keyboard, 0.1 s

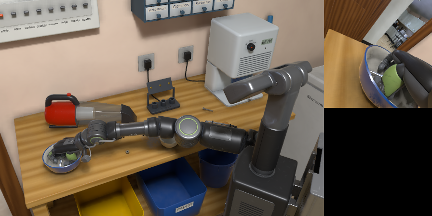R -362 828 799, -24 97 -2, -95 -23 19, 11, tips 18 32 97, 21 69 98, 6 50 70, -12 46 64, -26 44 58. Camera 1722, 1 58 81, 100 -1 0

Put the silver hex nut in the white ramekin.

> d3 r10
